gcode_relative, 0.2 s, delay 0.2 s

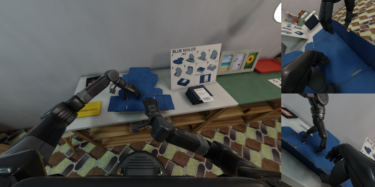R 390 -33 880, 46 9 -89, 87 17 46, 45, tips 15 17 124, 21 77 126, 4 77 125, -12 77 122, -28 79 109. L 497 65 836, -3 -1 -100, -1 100 -1, 72, tips 16 -2 124, 21 -88 125, 4 -89 124, -13 -91 122, -28 -93 108. Base. Head 0 48. Camera 84 -1 1385, 64 0 -77, 0 -100 0

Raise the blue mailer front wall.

T1 G91 G1 X4.9 Y-10.8 Z4.6 A-1.8 B2.6 C7.3 S45.1
T2 G91 G1 X0.1 Y0.3 Z0.1 A0.0 B0.0 C0.0 S70.7
T2 M100 (thumb) -0.9 0.8 -0.6
